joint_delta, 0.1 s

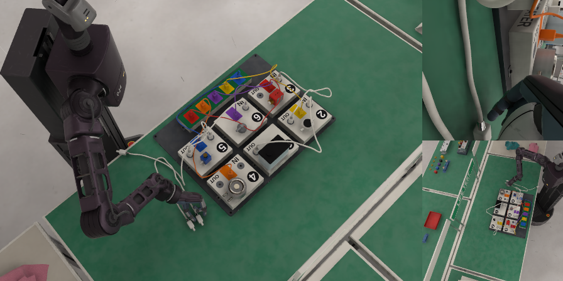R joints 51 69 -110 119 -23 -61 52, 390 -312 15, 39 -62 -68, 79 61 -10, 16, tips 13 19 105, 13 59 105, 6 37 62, -8 34 56, -18 33 50. Torso joints 735. Base. Camera 566 -729 1486, -10 43 -90, 99 13 -5

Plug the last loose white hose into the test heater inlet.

R497498500494497503504499t500500500i500500500m500500499l501499500 B500500500
